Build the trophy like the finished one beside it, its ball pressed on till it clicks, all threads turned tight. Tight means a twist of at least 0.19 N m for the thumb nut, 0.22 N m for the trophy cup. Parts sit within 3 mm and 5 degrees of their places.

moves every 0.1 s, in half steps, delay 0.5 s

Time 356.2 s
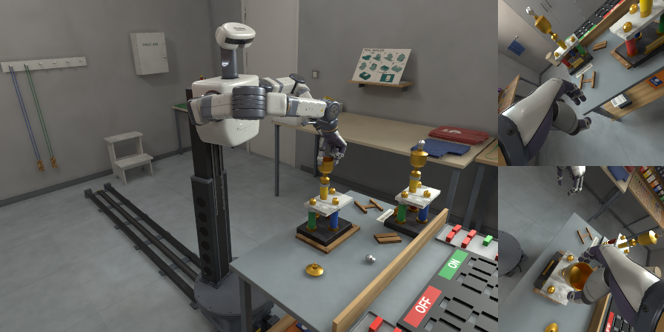C522 R571616534481596479564528571069t515505624i524589625m506588626r490541566l479539559e500548482 L594642618500600500433500574035t515478624i524428625m506428626r490460566l479461560e565569714

R495500499501392502500
R498498497500390500500e531488531
R497500495500390500500
R497500495498390501500t500505500i500495500m500495500e520486523
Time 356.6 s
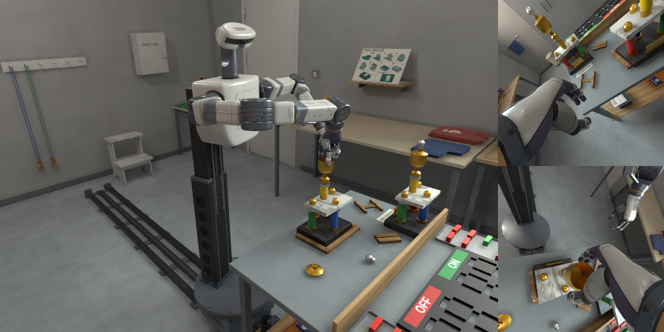C522 R571616534502596472493528596069t515505624i524589625m506588626r490541566l479539559e506555484 L594642618500600500433500574035t515478624i524428625m506428626r490460566l479461560e565568714

R500502496500390500500
R500500496500416500500t500505500i500495500m500495500
R499500498500458500500t500505500i500495500m500495500
R501500502500516500500t500504500i500495500m500495500e501494502
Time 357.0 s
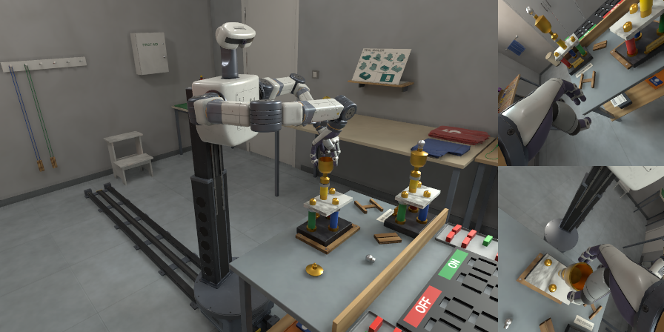C522 R571616534519596481433527569069t515505624i523589625m506588626r490541566l479539559e513556490 L594642618500600500433500574035t515478624i524428625m506428626r490460566l479461560e565569714

R502500503500572500500t499499500i500495500m500499500
R503500505500608500500t500502500i500499500m500498499e488504486
R503500505500620500500t500507500i500497500m500496499r500500499l500500499
R505500504500620500500t501512500i499495500m500494499r500500497l500500497e474496475
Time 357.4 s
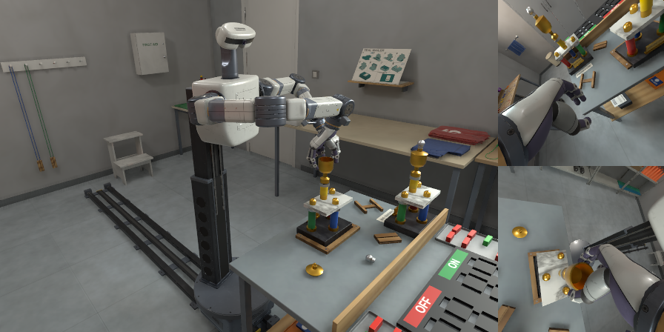C522 R571616534528596501404528496060t515509624i523584625m506584626r490541566l479539559e516555493 L594642618500600500433500574035t515478624i524428625m506428626r490460566l479461560e565569714

R506500503500620500500t501511499i499494499m500493499
R506500503499620498500t501511499i499493499m500492499r500500497
R507500500499620498500t500510499r500500497l501501498e460484470
R506500499502620499500l501501498
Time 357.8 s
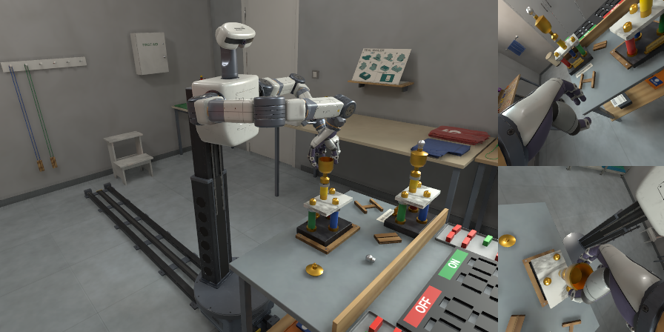C522 R571616534527596493407528524057t515510624i524581625m506583626r490541566l479539559e515555492 L594642618500600500433500574035t515478624i524428625m506428626r490460566l479461560e565569714

R508500498500620500500r500500497l501501498e464462481
R507500496499618498500l500500498e469450490
R505500497499610498500m500493499r500501497l500500498e475438500
R504498495500606500500
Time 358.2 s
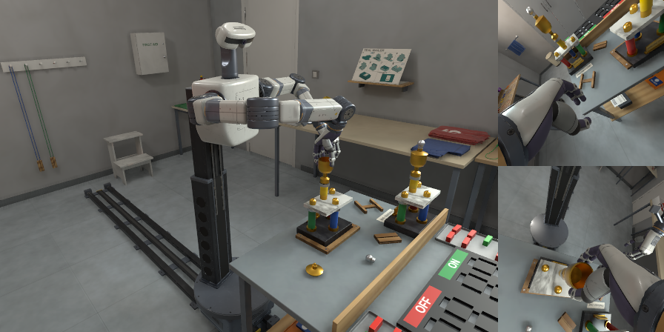C522 R571616534509596473469528591055t516512625i524581625m506582625r490540563l479539557e509555487 L594642618500600500433500574035t515478624i524428625m506428626r490460566l479461560e565568714

R504500495500606500500t499511499r500501498l500501498e491432521
R503500494500606500500
R501498495500604500500e507436537
R500498493498606501500r499501499l500501499
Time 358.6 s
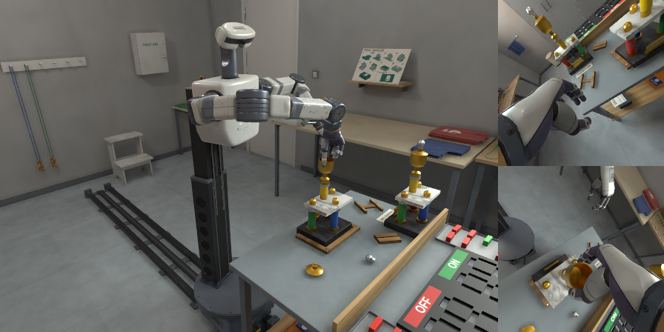C522 R571616534485596476550528582054t516512624i524581625m506582625r490541559l479541554e501547482 L594642618500600500433500574035t515478624i524428625m506428626r490460566l479461560e565568714

R500500493498608501500
R499500494500614500500e529460550
R496498493500620500500
R497498495500620500500t500511499m500494499r500501500e534496536
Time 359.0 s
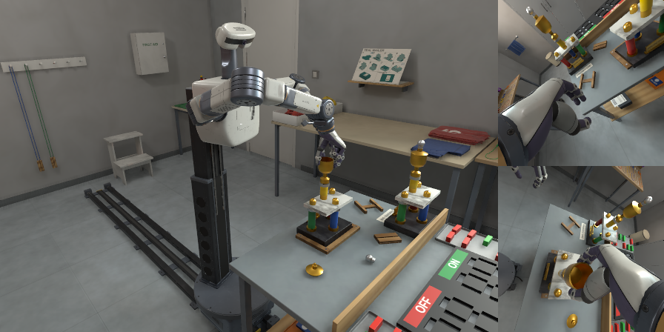C522 R572616534474596491590527533054t516512624i524581625m506582625r490541557l479541552e499534486 L594642618500600500433500574035t515478624i524428625m506428626r490460566l479461560e565569715

R498498497500592500500t500505500i499497500m500497500e525518511
R498498497501544502500t501500500i500501500m500501500r500499500
Rt501498500i500503500m500503500r500499500
R500500500t500496500i500505500m500505500
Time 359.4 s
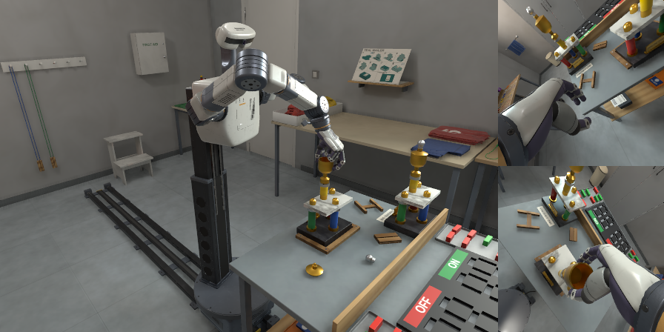C522 R572616534475596511587527459054t515511624i524581625m506581626r490542556l478542551e503523495 L594642618500600500433500574035t515478624i524428625m506428626r490460566l479461560e565568714

Rt500495500i500507500m500506500r500499502l500499502
Rt500495500r500499504l500499503
Rt500498500l501498506
Rr500499506l500499504
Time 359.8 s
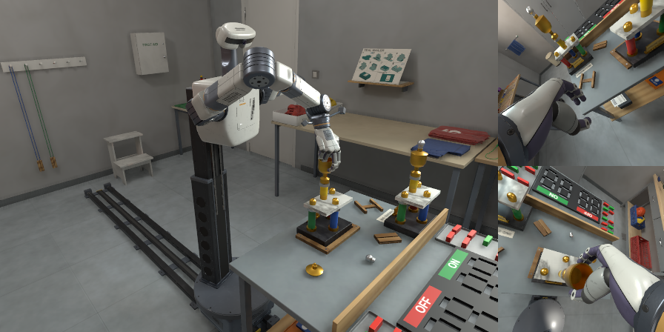C522 R572616533490596525537527411056t514510625i524581625m506582626r490543556l478542551e508524500 L594642618500600500433500574035t515478624i524428625m506428626r490460566l479461560e565569714

Rt500501500
R501500502500472500500r500500504l500500502
R504500502500428500500r500500502
R504500502500400500500r500500502e469516458
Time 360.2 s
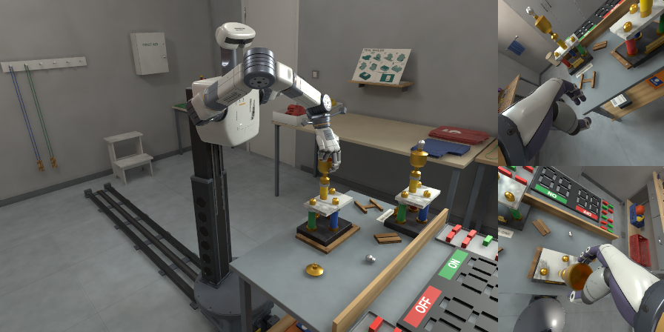C522 R572616533489596525536527411067t515505625i524588625m506587626r490541558l478541553e508524500 L594642618500600500433500574035t515478624i524428625m506428626r490460566l479461560e565569714

R502500503502392499500i499500500l500500501
R502500503501390497500e469528458
R500500504499390498500
R500498507500392500500l501499501
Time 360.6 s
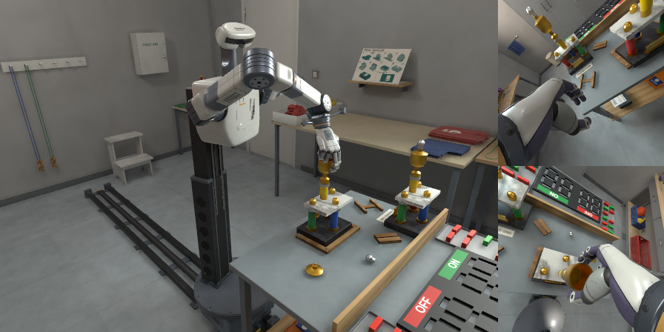C522 R572616533487596524543528414068t515505624i524588625m506588626r490540564l478540557e507525499 L594642618500600500433500574035t515478624i524428625m506428626r490460566l479461560e565569714

R500500507500394500500
R499502503500394500500e493570467
R497502502500394500500
R497500502500394500500
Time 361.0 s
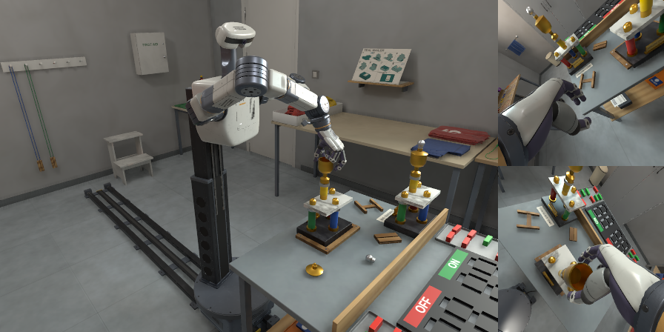C522 R572616534475596512587528459068t515505624i524588625m506588626r490540566l478540558e501530490 L594642618500600500433500574035t515478624i524428625m506428626r490460566l479461560e565568714

R498500504500392500500
R496500505500390500500e526538508
R495500503500388500500
R496500500499388498500
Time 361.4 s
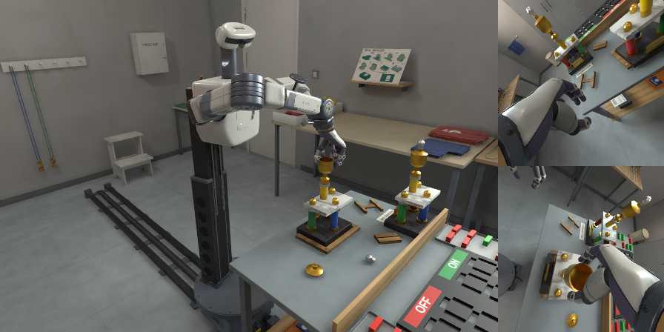C522 R572616534474596491591527532068t515505624i523589625m506588626r490540566l479539559e499541483 L594642618500600500433500574035t515478624i524428625m506428626r490460566l479461560e565568714

R495502499499390498500e534518524
R495500499500392500500
R496500498498392501500e536502530
R496500498498390501500e530492529
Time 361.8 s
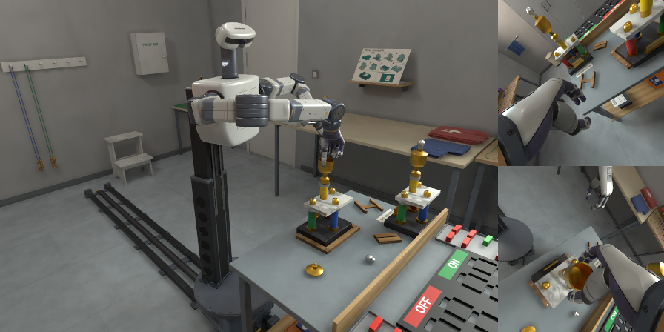C522 R571616534488596475542528586068t515505624i523588625m506588626r490540566l479539559e502552482 L594642618500600500433500574035t515478624i524428625m506428626r490460566l479461560e565568714

R497500495500392500500e527488526
R497500495500392500500t500505500i500494500m500495500
R499500494500390500500e518490520
R500500496498412501500i500494500m500495500
